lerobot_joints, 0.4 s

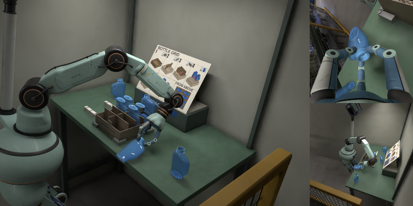R joints 31 51 72 -19 92 -25, 323 -320 68, -74 1 -68, 68 -2 -74, 28, tips 0 -21 145, 20 11 146, -20 11 145. Torso joints 268. Base. Camera -447 -1148 805, 64 64 -43, 74 -67 10
{"j1.pos": 31.2, "j2.pos": 50.5, "j3.pos": 72.4, "j4.pos": -18.5, "j5.pos": 92.2, "j6.pos": -24.8, "grip.pos": 20, "thumb_x.pos": 0.0, "thumb_y.pos": -20.8, "thumb_z.pos": 145.4, "index_x.pos": 19.8, "index_y.pos": 11.0, "index_z.pos": 146.0, "middle_x.pos": -19.9, "middle_y.pos": 11.0, "middle_z.pos": 145.5, "t1.pos": 267.8, "forward.pos": 0.0, "left.pos": 0.0, "turn_left.pos": 0.0}

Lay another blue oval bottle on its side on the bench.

{"j1.pos": 30.9, "j2.pos": 54.5, "j3.pos": 71.5, "j4.pos": -18.2, "j5.pos": 90.6, "j6.pos": -25.8, "grip.pos": 10, "thumb_x.pos": 0.0, "thumb_y.pos": -16.0, "thumb_z.pos": 143.6, "index_x.pos": 7.6, "index_y.pos": 7.3, "index_z.pos": 140.5, "middle_x.pos": -8.9, "middle_y.pos": 7.6, "middle_z.pos": 141.6, "t1.pos": 267.8, "forward.pos": 0.0, "left.pos": 0.0, "turn_left.pos": 0.0}
